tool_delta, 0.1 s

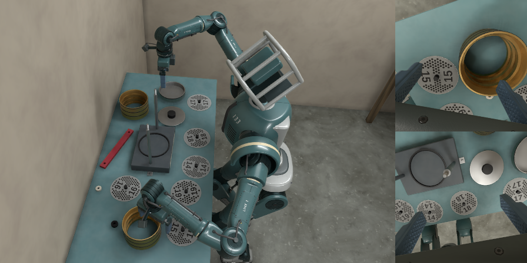R -95 984 1223, 0 100 0, 6 0 100, 110. L -96 1173 612, 0 100 0, -84 0 55, 110. Base. Camera 1353, 4 74 67, 100 -5 0

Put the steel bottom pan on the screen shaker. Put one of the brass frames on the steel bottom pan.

R499506505500500502460 L500499507500500500460 B500500500
